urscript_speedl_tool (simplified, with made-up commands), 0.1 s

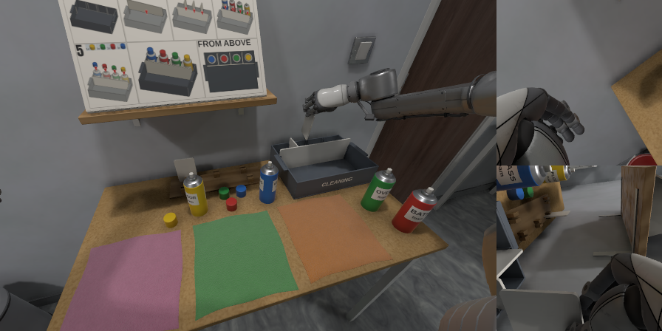R 233 309 716, -26 65 71, -96 -12 -25, 0, tips 17 41 133, 24 57 136, 6 56 135, -11 51 131. L -496 296 230, -13 99 -6, 40 -1 -92, 69, tips 12 -8 134, 25 -93 135, 6 -93 135, -11 -94 131. Base. Head -15 38. Camera 545, 0 62 79, 100 0 0

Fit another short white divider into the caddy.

right: speedl(in_tool([-0.010, -0.090, 0.041, -0.13, 0.02, -0.11]), a=5)
right: rq_move(254)
right: set_thumb([0.000, 0.000, 0.000])
right: set_index([0.000, 0.000, 0.000])
right: set_middle([0.005, 0.011, 0.011])
right: set_ring([0.000, 0.000, 0.000])
left: speedl(in_tool([0.000, 0.000, 0.000, 0.00, 0.00, 0.00]), a=5)
left: rq_move(85)
left: set_thumb([0.000, 0.000, 0.000])
left: set_index([0.000, 0.000, 0.000])
left: set_middle([0.000, 0.000, 0.000])
left: set_ring([0.000, 0.000, 0.000])
set_base([0.000, 0.000, 0.00])
set_head([0.00, 0.00])
